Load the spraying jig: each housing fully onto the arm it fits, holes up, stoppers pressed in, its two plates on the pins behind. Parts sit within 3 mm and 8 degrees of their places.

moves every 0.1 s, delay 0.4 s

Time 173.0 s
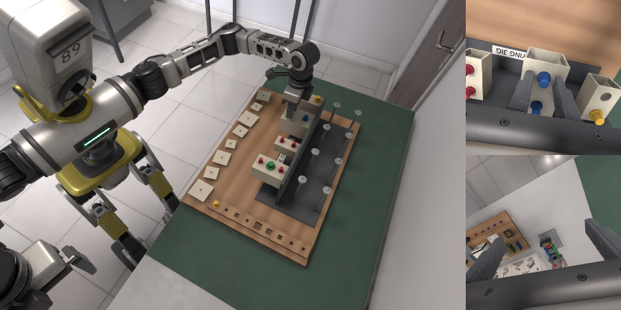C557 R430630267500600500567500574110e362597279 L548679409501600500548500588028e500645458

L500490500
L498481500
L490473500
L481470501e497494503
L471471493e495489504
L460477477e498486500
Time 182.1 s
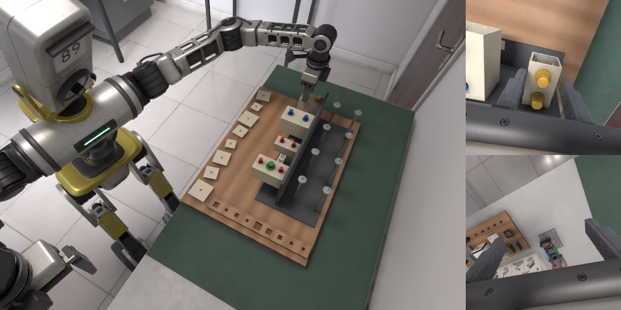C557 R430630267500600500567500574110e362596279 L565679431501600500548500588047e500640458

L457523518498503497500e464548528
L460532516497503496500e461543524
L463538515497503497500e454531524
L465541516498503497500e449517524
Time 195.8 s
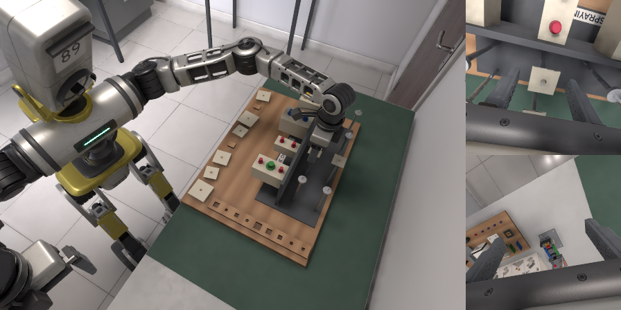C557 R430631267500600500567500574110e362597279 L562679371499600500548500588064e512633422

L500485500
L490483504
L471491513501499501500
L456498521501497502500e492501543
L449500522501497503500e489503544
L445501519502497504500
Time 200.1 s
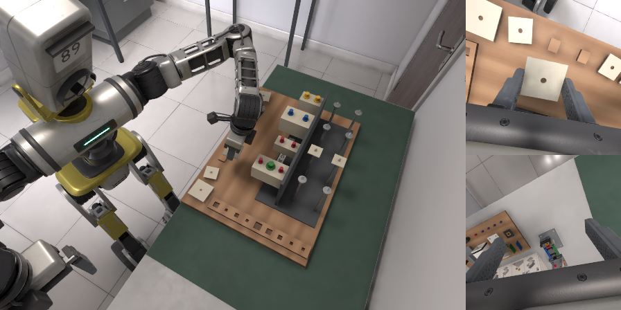C557 R430631267500600500567500574110e362596279 L504686378484598506538500592052e506637446

L540484471500503499500
L542493470500503499500e505490459
L544498470500503499500e503493457
L545501471500503499500e501497454
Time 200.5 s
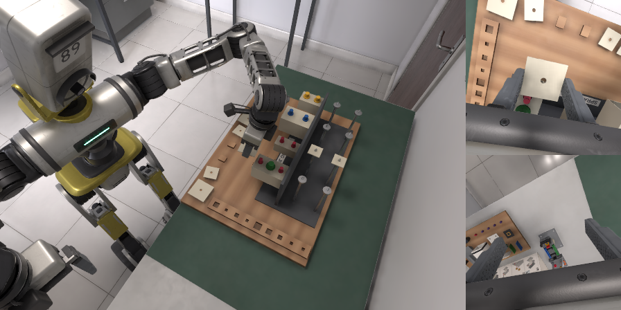C557 R430630267500600500567500574110e362596279 L517671368484598507541500591052e509630433

L544503474500503499500e499501451
L541505477500502499500e496504450
L531509484500502499500e496506459
L519514491
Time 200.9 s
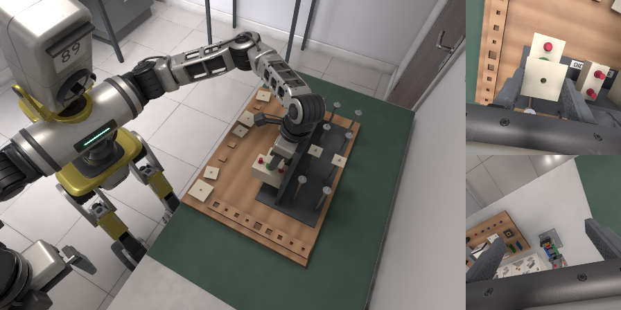C557 R430630267500600500567500574110e362596279 L535669356484598508546500589052e511627414

L510513496
L504507499
hold
hold
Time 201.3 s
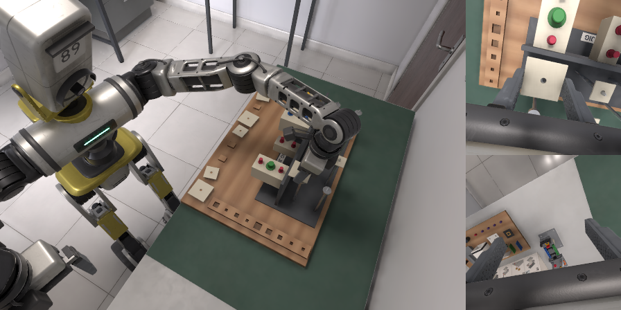C557 R430631267500600500567500574110e362596279 L548672348484598508548500588052e509629397

L500504501
L501508500501499501500
L501512500
L500514500
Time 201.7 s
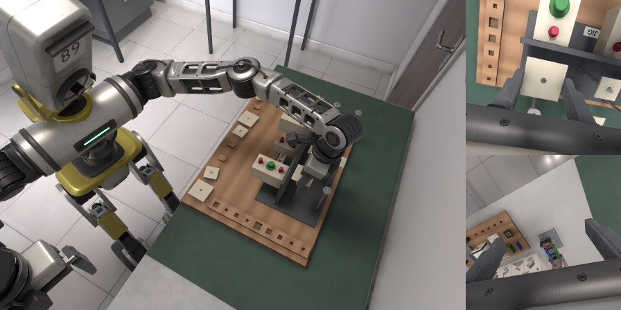C557 R430631267500600500567500574110e362596279 L549674348485598508548500588052e509630396

L500509501
hold
hold
L500501500500500500512
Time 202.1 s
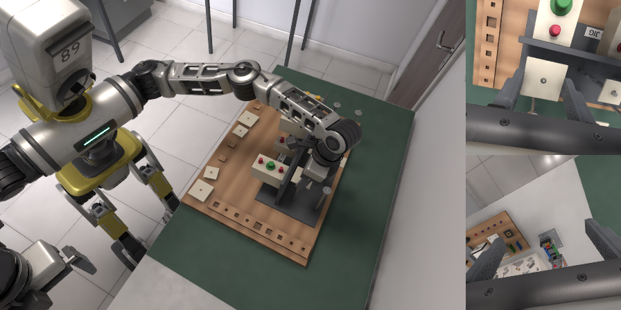C557 R430631267500600500567500574110e362596279 L549678348484598509547500588052e510632396

hold
hold
hold
hold
L500499500
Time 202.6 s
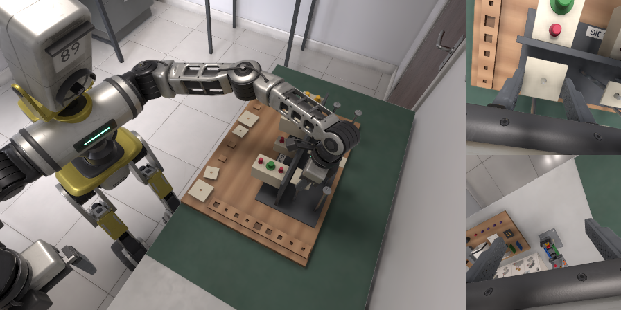C557 R430631267500600500567500574110e362596279 L549679348484598509547500588064e510633396

L500497500
L500489499
L497483500500502500500
L486485506498512501500
L474491512496523502500
L464494517494533503500e504494546
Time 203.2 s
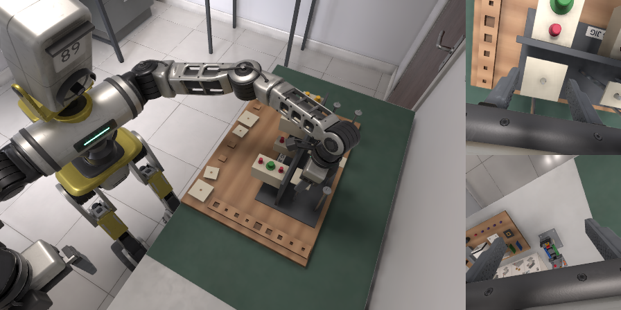C557 R430631267500600500567500574110e362596279 L549678348484598509547500588064e510632396

L457494518493541503500
L453494519492545503500
L452495519492546504500
L453497519493546504500e498505532
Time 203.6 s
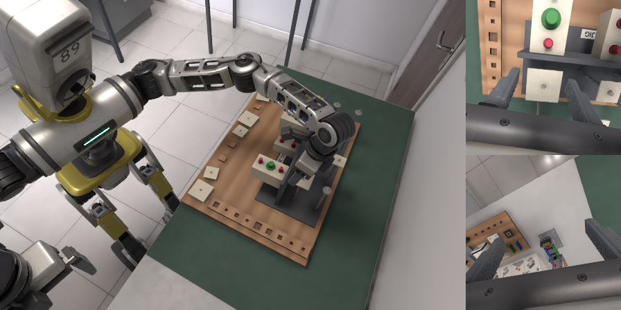C557 R430631267500600500567500574110e362596279 L542673351485598509567504574064e511629409

L453498518493546504500e497504528
L452501518492546504500e496505526
L453506518492546504500
L457517516493545504500
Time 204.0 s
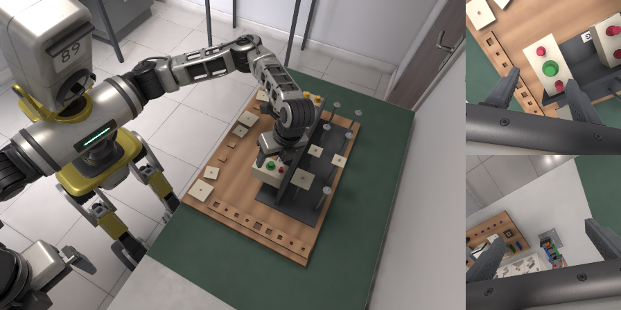C557 R430630267500600500567500574110e362596279 L522671359486599507598513517064e511630425

L462528513493545504500
L469537510492546504500
L476543507492546504500e499516510
L481546505493544503500
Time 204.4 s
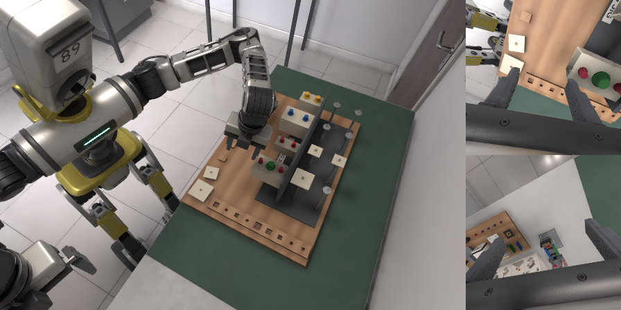C557 R430631267500600500567500574110e362597279 L502672367486599506586515451064e510634435

L483545505493543503500
L485540505493539503500
L489534504494533503500
L492527502496521502500
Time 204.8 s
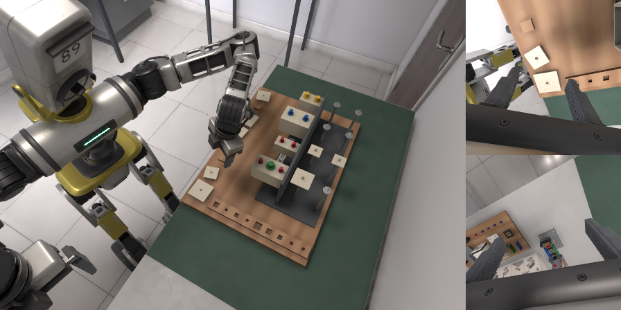C557 R430631267500600500567500574110e362597279 L490689371485599505534510407064e509641439

L495521501498510501500
L498512500499504500500
L499504500
L500500500
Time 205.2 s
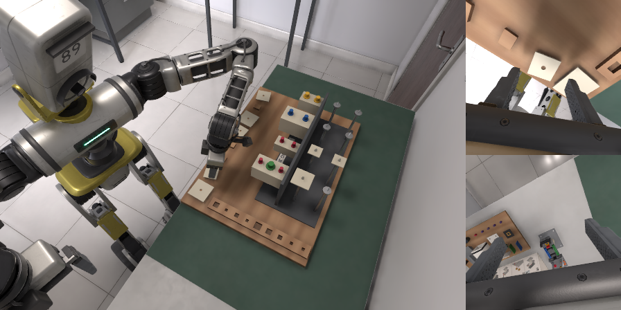C557 R430630267500600500567500574110e362597279 L484705373483598505482501402064e509648440

hold
L500500500500500500492
L500500500
hold
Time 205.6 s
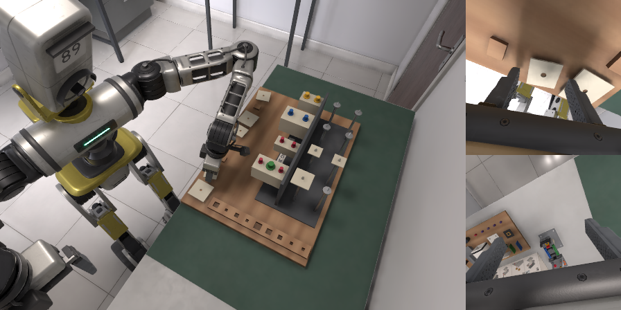C557 R430631267500600500567500574110e362597279 L483710373483598504476500403064e510649440

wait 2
L500506501
L500513501500499499500
L500512501
hold
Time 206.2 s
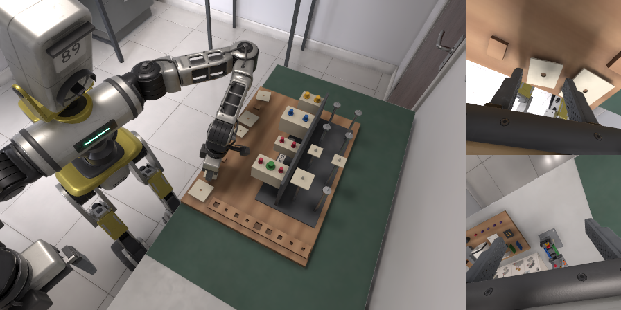C557 R430631267500600500567500574110e362597279 L483710373483598504476500403056e510649440

hold
hold
L500500500500500500483
hold
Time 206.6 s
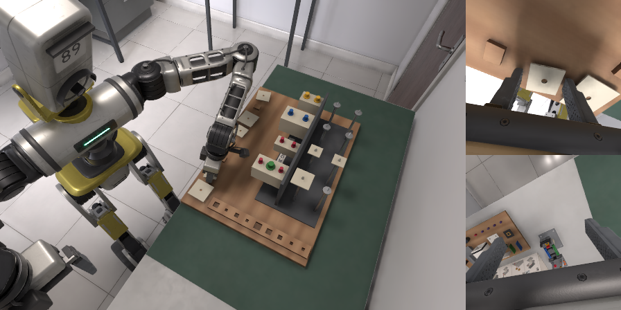C557 R430631267500600500567500574110e362597279 L483714373484599504477500403056e510650440

hold
hold
L500497500
L500490500500500500493e500493501
L504480503500496500504
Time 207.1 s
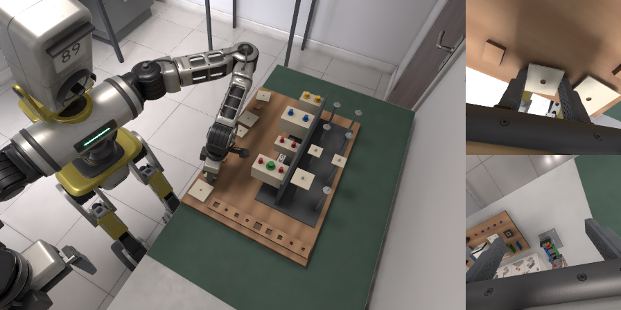C557 R430631267500600500567500574110e362597279 L483714373484599504477500403044e510650440

L513470509500485500500
L522462515500473500500
L528454518500465500500
L530450520500461501500
L531450520500459501500
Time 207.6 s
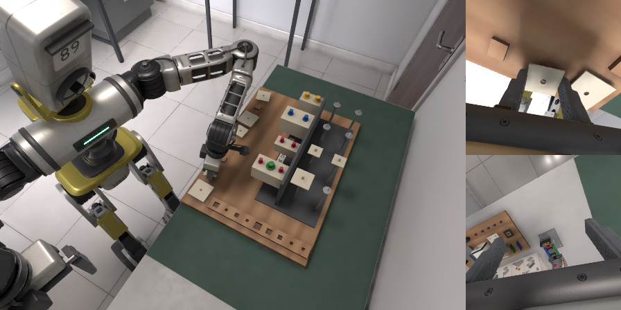C557 R430631267500600500567500574110e362596279 L484708374483599503481500402044e508647444

L533452521501459500500
L539457523501460500500
L546467524500460500500
L553480525500459500500
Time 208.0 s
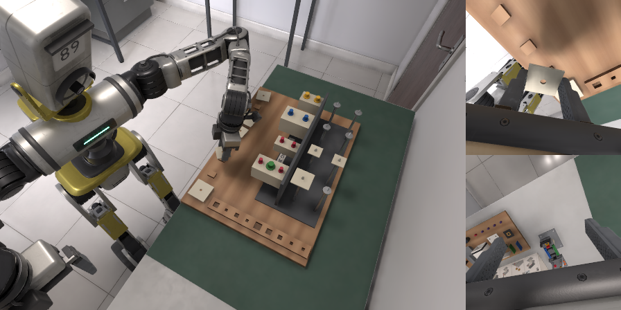C557 R430631267500600500567500574110e362596279 L496687382484598494534500406044e500644458

L557490525501459500500
L559497526501459500500
L561500525501459499500
L562501524501459499500
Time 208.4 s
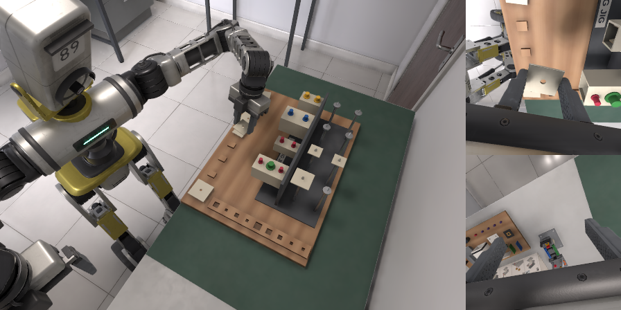C557 R430631267500600500567500574110e362596279 L514671392490598485582500442044e496644463

L562502523501459499500
L563502521500459499500
L563502519501460499500e515490476
L562502517501461499500e517487470
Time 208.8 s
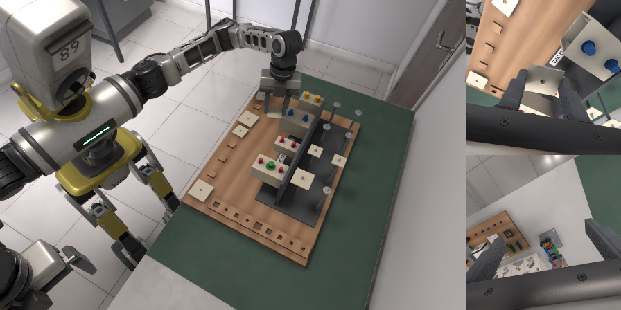C557 R430630267500600500567500574110e362596279 L539669403499598482600501500044e497644462

L559501516501463498500e519486464
L551504514501467499500
L540508510501475499500
L526512506502486498500
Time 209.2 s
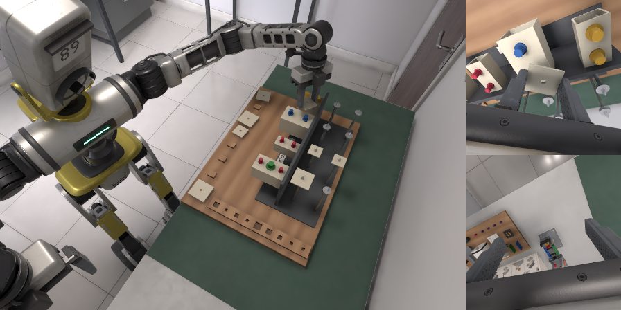C557 R430631267500600500567500574110e362596279 L566669412508599485582502557044e504641452

L515512503502494498500
L507507501
hold
hold
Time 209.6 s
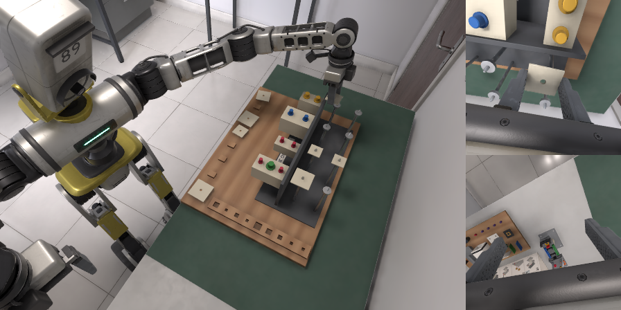C557 R430630267500600500567500574110e362596279 L585671418514598490550502587044e510637437

hold
hold
L500504500500500501500
L500508499
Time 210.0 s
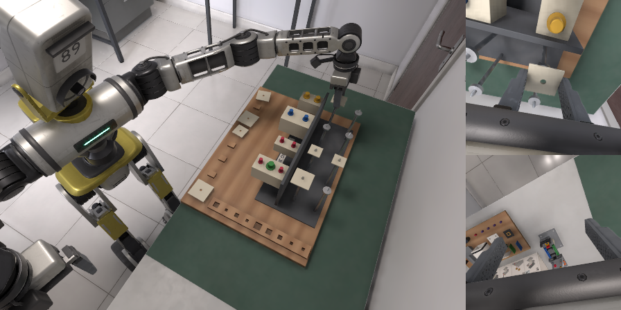C557 R430630267500600500567500574110e362596279 L587674418516598492547500588044e510638436

L500512499
L500513500
L500509500
hold
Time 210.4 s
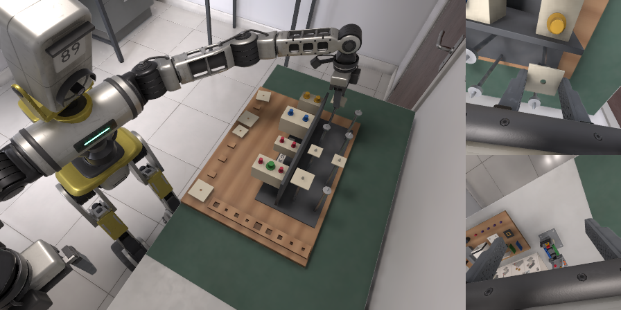C557 R430631267500600500567500574110e362596279 L587676418515599492547500588044e510638435

L500501500
hold
L500501500501501500521
hold
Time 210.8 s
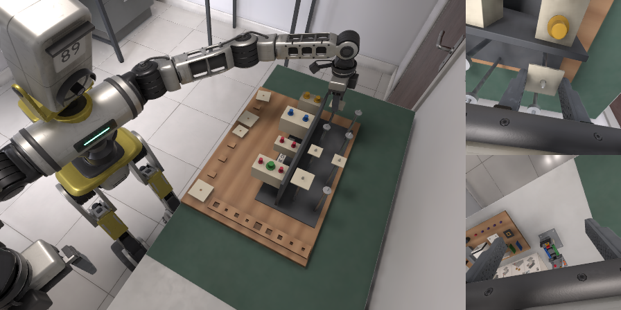C557 R430630267500600500567500574110e362596279 L587679418515599492547500588044e510640437

L500500500500500500500
hold
hold
hold
L500498500
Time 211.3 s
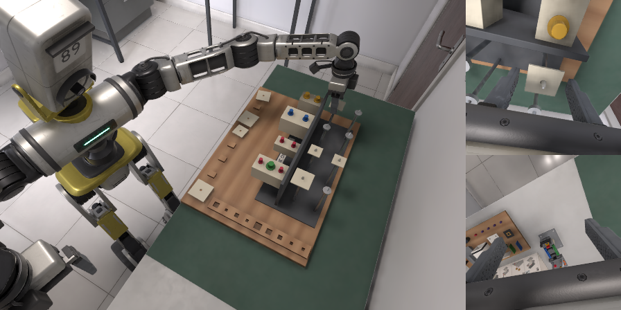C557 R430631267500600500567500574110e362596279 L587679418515599492548500588065e510640437

L500490500
L498482501
L487486508500499500500
L475495517500498500500
L467500525500497500500
L461501529500496500500
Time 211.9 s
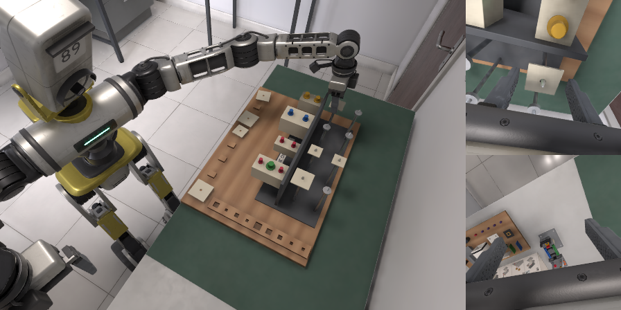C557 R430630267500600500567500574110e362596279 L587676418515599492548500588065e510638436

L457502533500495501500
L456506535499495501500
L457513534499496501500
Re500500500 L460522533500496501500e461520535
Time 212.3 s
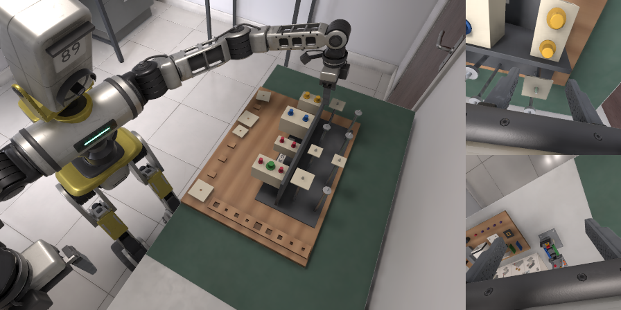C557 R430630267500600500567500574110e362596279 L576674426516598493545499589065e501643456

L463529531500495500500e460521530
L466535529500495500500e460521525
L468537528500496501500e460517521
L469538527500496501500
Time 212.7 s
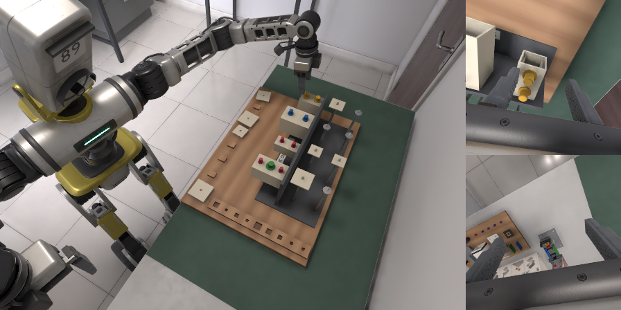C557 R430630267500600500567500574110e362596279 L558678440516598493539500592065e486650473

L471537526500495500500
L474535523500496500500
L479530518500497500500
L486524512e482508503
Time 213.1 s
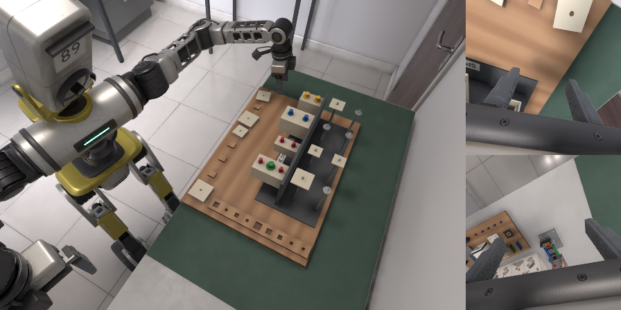C557 R430631267500600500567500574110e362596279 L544693453517598495532500595065e468658483

L493516506
hold
L499501501
hold
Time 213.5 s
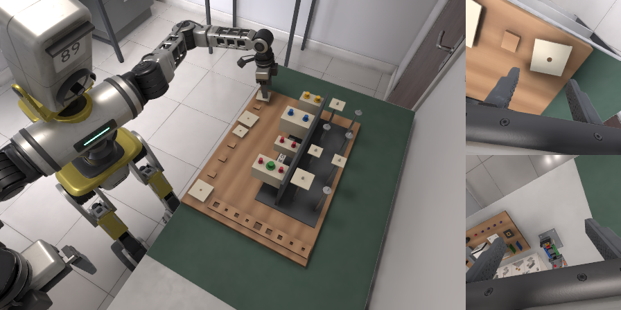C557 R430630267500600500567500574110e362596279 L533707462517598496527500596065e455662486

L500500500
L500503500
L500511500
L500513500
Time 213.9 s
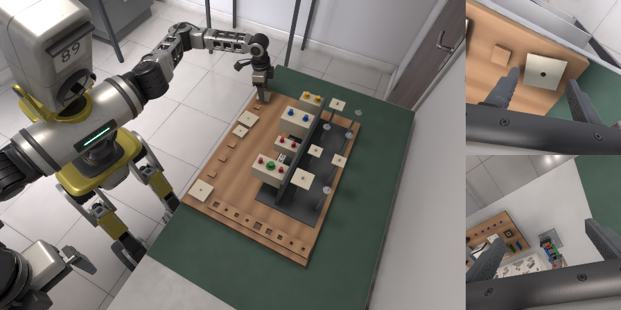C557 R430631267500600500567500574110e362596279 L532710463517598496527500596065e454663486

L500508500
hold
hold
L500500500499500501483
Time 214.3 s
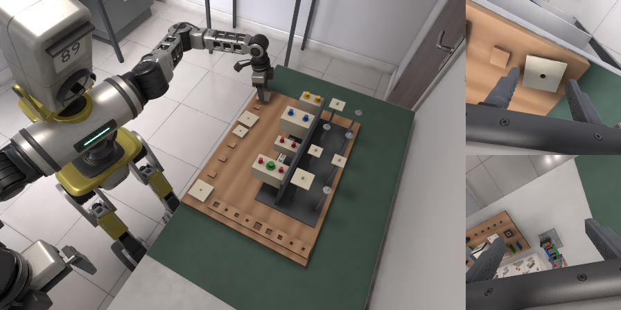C557 R430631267500600500567500574110e362596279 L532713463517598496527500596065e454663486

hold
L500499499500500500500
hold
L500499500
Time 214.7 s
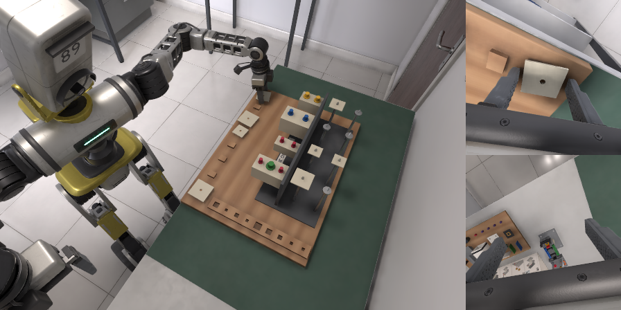C557 R430631267500600500567500574110e362596279 L532714463516599495527500596056e454663486

L500494501500500500493
L500485499500500500504
L501473488e507498499
L503464475500501500500e516496497
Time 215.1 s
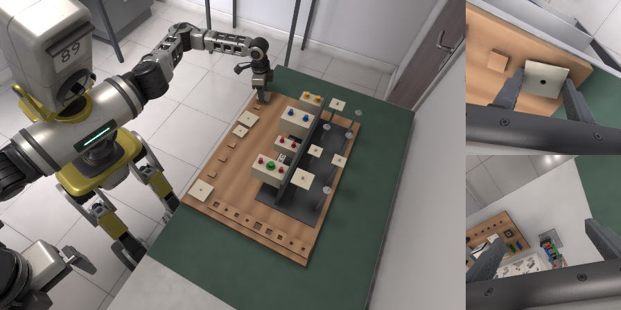C557 R430631267500600500567500574110e362596279 L532713463516599495527500596052e454663486

L504456466500502500500e524492495
L504452462500503500500e529489493
L503449461500503500500
L504449461500503500500
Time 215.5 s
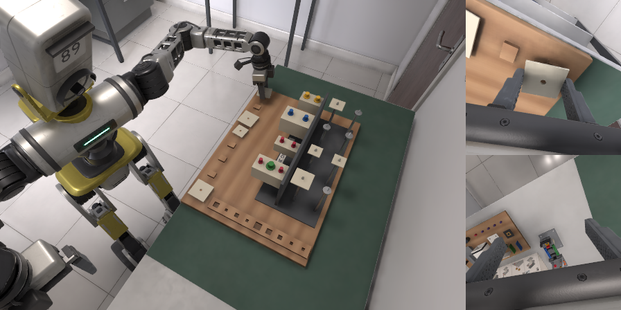C557 R430631267500600500567500574110e362597279 L532703458517598495527500596052e457661486

L505452458500503501500
L507457454499503501500
L510468448499503500500
L513479442500503500500
